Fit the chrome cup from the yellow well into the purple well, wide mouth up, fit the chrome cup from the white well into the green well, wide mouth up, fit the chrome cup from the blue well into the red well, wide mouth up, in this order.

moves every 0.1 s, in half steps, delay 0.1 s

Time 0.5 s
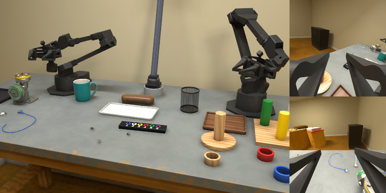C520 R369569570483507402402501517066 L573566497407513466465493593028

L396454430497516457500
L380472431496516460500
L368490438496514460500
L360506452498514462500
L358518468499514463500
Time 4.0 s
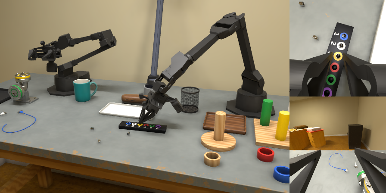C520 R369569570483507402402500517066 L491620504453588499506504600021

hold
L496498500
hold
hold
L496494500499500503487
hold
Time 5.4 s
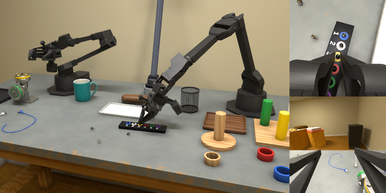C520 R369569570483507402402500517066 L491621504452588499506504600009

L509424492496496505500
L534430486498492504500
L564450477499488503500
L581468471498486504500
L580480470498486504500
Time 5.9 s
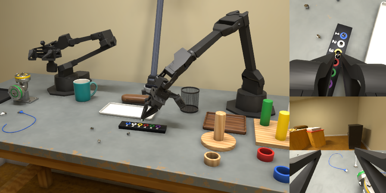C520 R369569570483507402402500517066 L495615504453588498504504600009

L562484478
L541486487
L521484492
L509480495
hold
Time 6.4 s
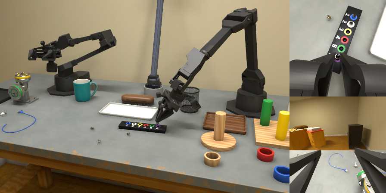C520 R369569570483507402402500517066 L508617500454589496498504600009

hold
L495476496
L494492499498500504500
L495508503499500503500
L496516505
L499522506
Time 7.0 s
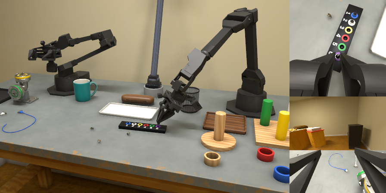C520 R369569570483507402402500517066 L508617500454588495498504600009

L499516503500500500500
hold
L500506500
hold
hold
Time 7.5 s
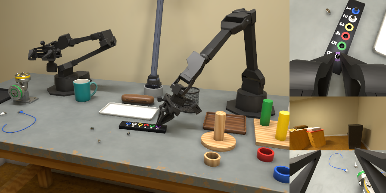C520 R369569570483507402402500517066 L508621500454589496498504600009

L500500500500500500512
hold
hold
L498498504
L497494502499502503500
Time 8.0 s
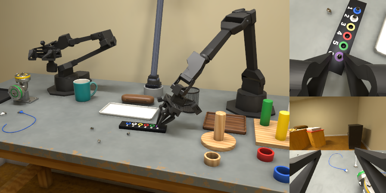C520 R369569570483507402402500517066 L509621500454589495497504600021

L492470498497502507500
L487444494493502511500
L483428496495502510500
L476422499496504509500
L451442509499510506500
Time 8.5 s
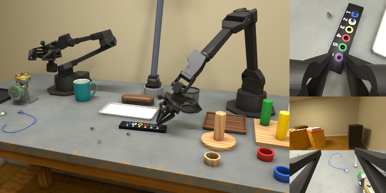C520 R369569570483507402402500517066 L508618500453588495498504600021

L422464518499514503500
L400482524500516504500
L395496527501514502500
L403498522500510504500
L418496515499506506500
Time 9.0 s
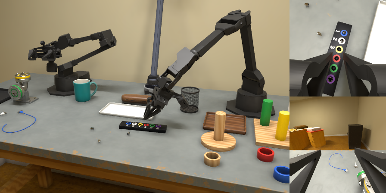C520 R369569570483507402402500517066 L494615504453588501507503600021

L438496510
L455494504
L471490499498502504500
hold
L486484497
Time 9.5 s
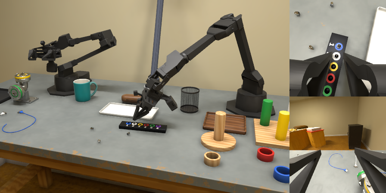C520 R369569570483507402402500517066 L485617506452588502509503600021

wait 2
L488490491499500506500
L487498487
L493508488499498506500
L499514491499498503500
L501512494
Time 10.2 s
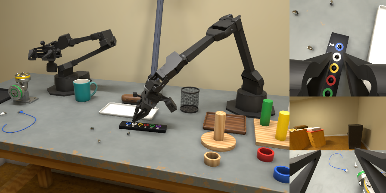C520 R369569570483507402401500517066 L485619506452588502510503600021

L502510499
L499502498
hold
hold
L498494497499498503487
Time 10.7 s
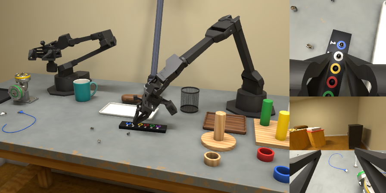C520 R369569570483507402401500517066 L485621505452588502509503600021

hold
hold
L499494498501498502496
hold
hold
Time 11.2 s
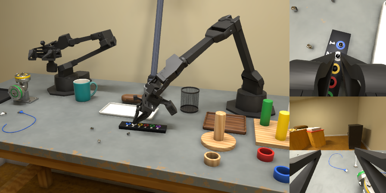C520 R369569570483507402401500517066 L485621505452588502509503600009

L499490498499500503504
L496468498497500507500
L493444497495500510500
L500430496495498508500
L513420494496494505500
L544432487497490502500
L572450479497488502500
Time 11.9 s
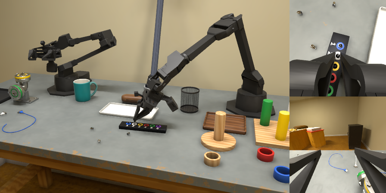C520 R369569570483507402401500517066 L487617505452587501507503600009

L581468471495488503500
L572478472496490505500
L551484480497492507500
L532484487497496507500
L516480492
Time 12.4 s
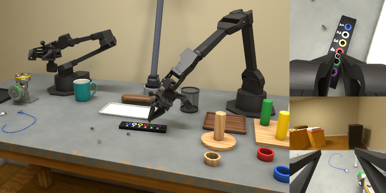C520 R369569570483507402401500517066 L501616502453588497501504600009

hold
hold
hold
L496490500498500504500
L498508504499500503500
L499516506
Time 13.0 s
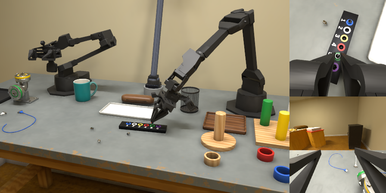C520 R369569570483507402401500517066 L503617501453588497501504600009

L499520506
L499516503
L498508501
hold
L498500501
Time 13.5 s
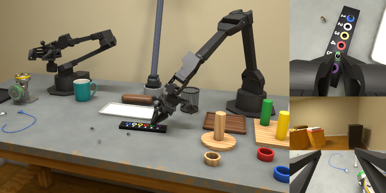C520 R369569570483507402401500517066 L503621502453588497501504600009

hold
hold
L498496501500500500512
hold
hold
hold
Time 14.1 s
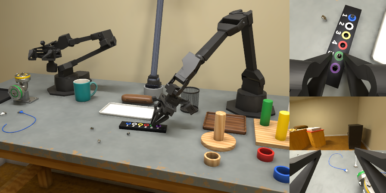C520 R369569570483507402401500517066 L503621501453588497500503600021

L492482502498502504500
L486454499495502510500
L480434498493504511500
L477420500495506510500
L460428504497508507500
L434450510499512506500
L407470517500514504500
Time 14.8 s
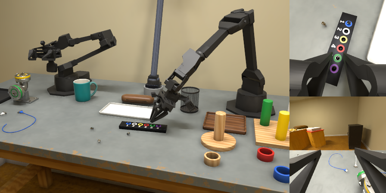C520 R369569570483507402401500517066 L502616502452588498502504600021

L393494524499514503500
L397500523499512503500
L410500518
L431496510
L450494503499502506500
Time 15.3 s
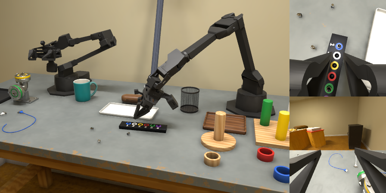C520 R369569570483507402401500517066 L485616506452588502510503599021

L465490500
hold
L483484499
hold
hold
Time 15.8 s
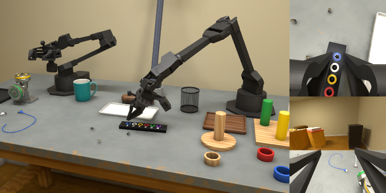C520 R369569570483507402401500517066 L480617507452587502511503599021

L490492495
L491502494
L494510494
L499512494499498503500
L502510496
L501506497
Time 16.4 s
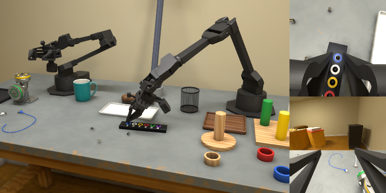C520 R369569570483507402401500517066 L479620507451587502511504599021

hold
hold
hold
hold
L496492498501498502487
hold
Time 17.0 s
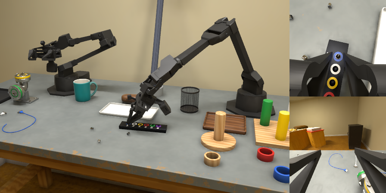C520 R369569570483507402401500517066 L479621507451587502510503599021

hold
hold
L494478499498500504497
L492452498496500509497
L493434497496500509497
L504420495497498507497
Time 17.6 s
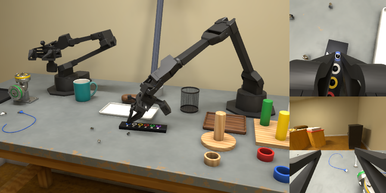C520 R369569570483507402401500517066 L480621506451587502510503599009

L527422490496494505500
L557438482496490505500
L577460476496488505500
L579474472496490505500
L564480477496492505500
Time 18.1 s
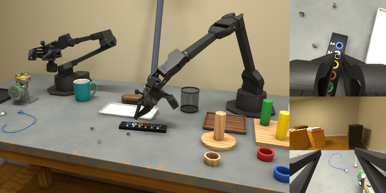C520 R369569570483507402401500517066 L489616505452588500506504600009

L543482485
L524478493
hold
hold
hold
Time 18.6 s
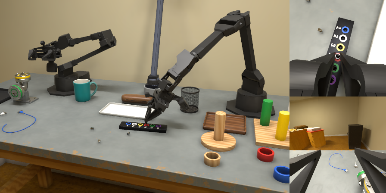C520 R369569570483507402401500517066 L497618503453588498504504600009

hold
L498490497499498506500
L501508497499498503500
L501516497
L501520497
L501514497500500500500
L499506498
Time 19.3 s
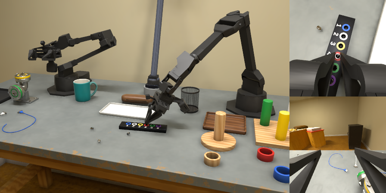C520 R369569570483507402401500517066 L497620503453588498503504600009

hold
hold
L499498498501498502512
hold
hold
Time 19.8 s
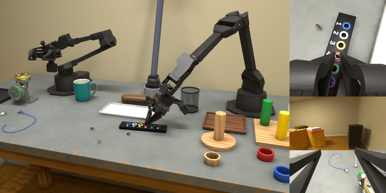C520 R369569570483507402401500517066 L497621503453588498503504600013

hold
L498494504498502501500
L490468499497502507500
L486436497493502511500
L492406498
L504380500494502509500
L523384503496502505500
